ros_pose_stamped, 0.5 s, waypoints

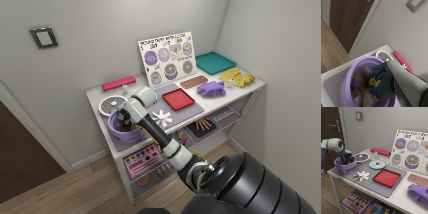R 499 -316 864, -1 -1 -100, 99 12 -1, 17, tips 16 31 124, 24 62 125, 5 64 124, -10 41 57, -22 41 52. Base. Head -47 42. Camera 74 -65 1425, 47 -54 -69, -73 -68 4
pose: {position: {x: 0.4988, y: -0.3164, z: 0.8639}, orientation: {x: 0.665, y: 0.747, z: -0.007, w: 0.002}}
gripper: {position: 0.0168}
thumb: {thumb_x: 0.0155, thumb_y: 0.0312, thumb_z: 0.1238}
index: {index_x: 0.0244, index_y: 0.0624, index_z: 0.1253}
middle: {middle_x: 0.0055, middle_y: 0.0635, middle_z: 0.1241}
ring: {ring_x: -0.0096, ring_y: 0.0415, ring_z: 0.0572}
little: {little_x: -0.0216, little_y: 0.0411, little_z: 0.0516}
base: {forward: 0.0000, left: 0.0000, turn_left: 0.000}
head: {pan: -0.817, tilt: 0.728}

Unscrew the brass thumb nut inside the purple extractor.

pose: {position: {x: 0.5004, y: -0.3171, z: 0.8637}, orientation: {x: 0.205, y: 0.979, z: -0.001, w: 0.002}}
gripper: {position: 0.0018}
thumb: {thumb_x: 0.0163, thumb_y: 0.0470, thumb_z: 0.1189}
index: {index_x: 0.0226, index_y: 0.0532, index_z: 0.1224}
middle: {middle_x: 0.0055, middle_y: 0.0575, middle_z: 0.1217}
ring: {ring_x: -0.0107, ring_y: 0.0423, ring_z: 0.0556}
little: {little_x: -0.0213, little_y: 0.0412, little_z: 0.0513}
base: {forward: 0.0000, left: -0.0001, turn_left: 0.000}
head: {pan: -0.814, tilt: 0.728}
